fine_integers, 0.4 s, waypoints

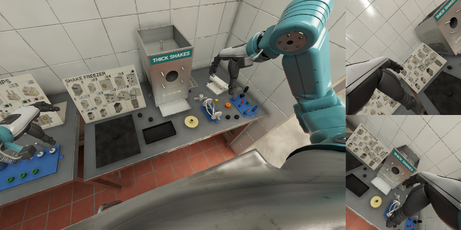R 367 -301 1187, 0 1 -100, 100 0 0, 96, tips 15 -10 124, 24 101 125, 6 104 125. L 448 280 1100, 31 -5 -95, -94 16 -31, 96, tips 15 12 123, 21 -106 124, 4 -106 125. Base. Camera 100 -25 1477, 53 -20 -82, -35 -94 0
36727,-30083,118685,-22192,-22187,-100,9600,1520,-1001,12367,2371,10128,12521,611,10428,12532,44842,27983,109972,-18835,22283,-3553,9600,1520,1198,12310,2117,-10566,12424,409,-10620,12529,0,0,0

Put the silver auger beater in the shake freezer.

37659,-33811,112501,-22140,-22068,-1252,7197,1529,398,12423,2368,8863,12561,609,9099,12531,44810,27953,109974,-18835,22280,-3546,9600,1521,1196,12311,2117,-10566,12424,409,-10620,12529,0,-2,0
